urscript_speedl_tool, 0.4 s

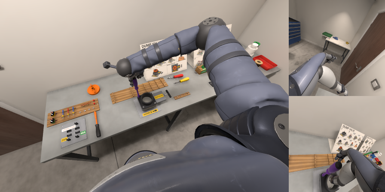R -60 500 433, 0 100 0, 28 0 96, 55, tips 15 12 125, 24 81 125, 7 82 125, -10 41 66, -21 39 59. L -506 150 99, -65 54 53, 63 0 78, 96, tips 15 12 123, 21 -106 124, 4 -106 125, -13 -107 122, -28 -104 102. Base. Head -22 57. Camera 1614, 0 84 54, 100 0 0

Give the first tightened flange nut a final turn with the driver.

speedl(in_tool([0.000, 0.000, 0.000, 0.00, 0.00, 0.00]), a=5) # right
rq_move(149) # right
set_thumb([0.000, 0.019, 0.000]) # right
set_index([0.000, -0.022, 0.000]) # right
set_middle([0.000, -0.022, 0.000]) # right
set_ring([0.000, 0.000, 0.000]) # right
set_little([0.000, 0.000, 0.000]) # right
speedl(in_tool([0.000, 0.000, 0.000, 0.00, 0.00, 0.00]), a=5) # left
rq_move(0) # left
set_thumb([0.000, 0.000, 0.000]) # left
set_index([0.000, 0.000, 0.000]) # left
set_middle([0.000, 0.000, 0.000]) # left
set_ring([0.000, 0.000, 0.000]) # left
set_little([0.000, 0.000, 0.000]) # left
set_base([0.000, 0.000, 0.000])
set_head([0.00, 0.00])
